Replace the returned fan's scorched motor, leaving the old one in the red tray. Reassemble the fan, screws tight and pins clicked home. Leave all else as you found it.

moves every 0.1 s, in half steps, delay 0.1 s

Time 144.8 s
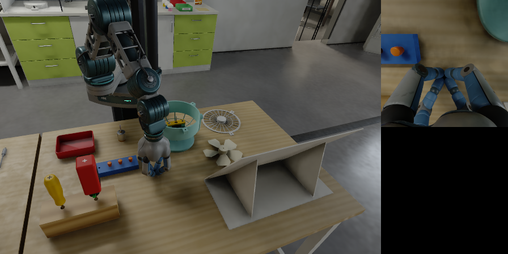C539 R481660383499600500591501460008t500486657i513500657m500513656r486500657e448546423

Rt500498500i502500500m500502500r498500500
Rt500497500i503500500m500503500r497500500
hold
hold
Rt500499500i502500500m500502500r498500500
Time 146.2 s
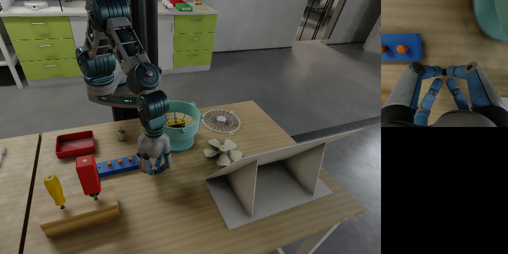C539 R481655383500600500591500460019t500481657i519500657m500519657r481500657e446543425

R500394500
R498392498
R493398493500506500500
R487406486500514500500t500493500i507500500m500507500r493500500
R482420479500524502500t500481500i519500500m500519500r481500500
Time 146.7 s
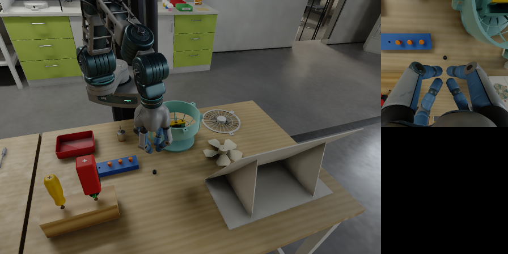C539 R481628383500600499591500458019t500481657i519500657m500519657r481500657e438535435

R479432474502532502500t500473500i530500500m500530500r471500500
R473438469502536500500t500470501i536500500m500536500r464500500
R471440465500538500500t500464500i538500500m500538500r462500500
R469444467500538500500t500463500i538500500m500538500r462500500
R471450469500538500500t500467500i533500500m500534500r467500500
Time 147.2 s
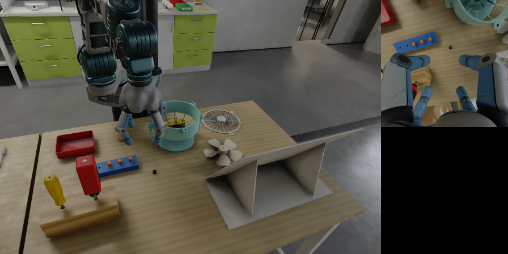C539 R474609375500600500575500434097t500442658i558500658m500558658r442500658e435534435

R469462467500538502500m500522500
R469474465500536502500t500489499i512500499m500512499r488500499
R471488465500536500500t500496499r495500499
R471498467500534500500
R479504476500526500500
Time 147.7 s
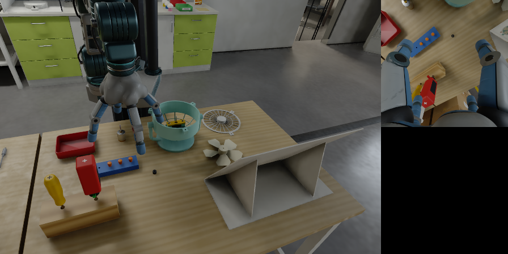C539 R466600367500600500548500413160t500407658i593500658m500593658r407500658e434535431

R489510486500516500500
R495508495
hold
hold
hold
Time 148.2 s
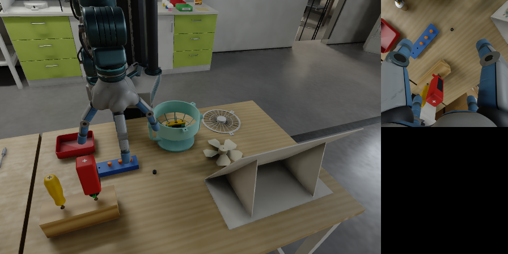C539 R463601363500600500536500407160t500407657i593500657m500593658r407500657e433536429

R500526500496500499500
R500556502493500497500
R499584504491500498500
R498598502489500496500
R498600502489500496500
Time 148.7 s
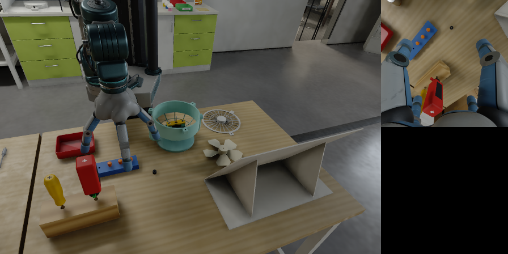C539 R463612363501600496536496407160t500407657i593500657m500593658r407500657e432535430

R498590502491500496500
R500576500
R501560496498500498500
R504538489
R507516484
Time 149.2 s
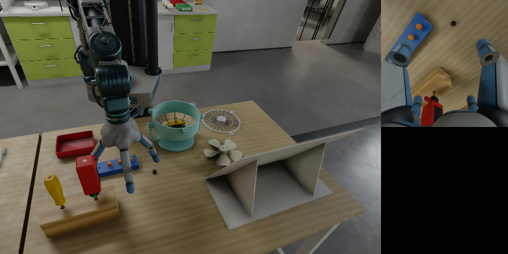C539 R463634363503599490536490407160t500407657i593500657m500593658r407500657e433537427

R509504482
R507500482
R504500487
hold
hold
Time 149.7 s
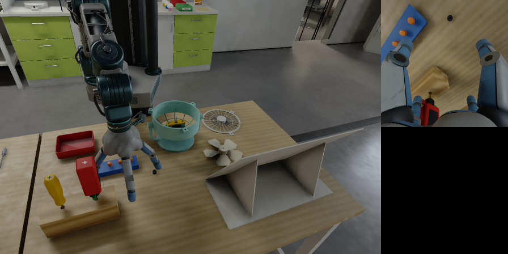C539 R465636359503599490536490407160t500407657i593500657m500593658r407500657e435540424

hold
R494492513t500506500i494500500m500494500r506500500
R492482522502500500500t500512500i488500500m500488500r512500500
R493454518504500501500t500512500i488500500m500489500r512500500
R499428504509500504500t500511500i489500500m500489500r511500500
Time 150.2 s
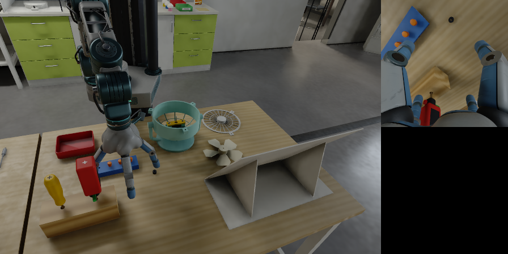C539 R464634361504599490536490407155t500413658i588500658m500587658r413500658e433538426

R503408495509500504500t500511500i489500500m500489500r511500500e497498505
R503400495509500502500t500511500i489500500m500489500r511500500
R499396494509500502500t500511500i489500500m500490500r511500500
R496402489507500503500t500511500i489500500m500490500r511500500
R475428468505500503500t500511500i489500500m500490500r511500500
